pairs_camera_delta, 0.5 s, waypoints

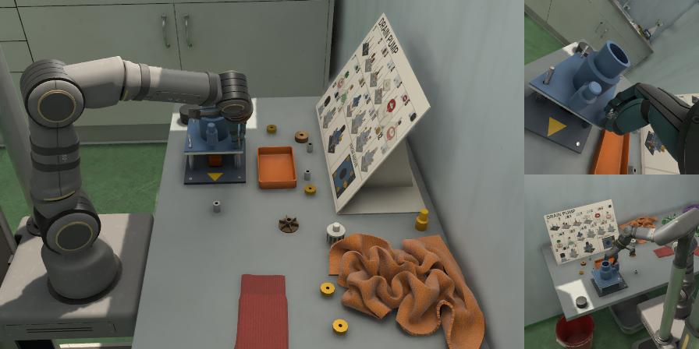R -56 -79 1227, -1 76 65, 14 -64 75, 10, tips 13 29 104, 18 53 105, 3 50 104. Base. Camera 809, -1 -77 -63

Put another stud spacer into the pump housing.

position x=-11 y=-6 z=-47 rotation rx=+0.0 ry=-5.2 rz=-4.3 grip=+17 thumb thumb_x=+0 thumb_y=-9 thumb_z=+0 index index_x=+0 index_y=+6 index_z=+0 middle middle_x=+0 middle_y=+8 middle_z=+1 | base forward=+1 left=-1 turn_left=+0.0
